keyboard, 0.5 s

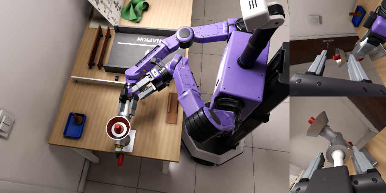R -153 1017 390, -14 0 -99, -76 64 11, 75. L -81 877 433, -84 28 -46, 34 94 -4, 55. Base. Camera 1156, -6 90 43, 100 6 0

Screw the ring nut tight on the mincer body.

R> w1 k2 l11 x37
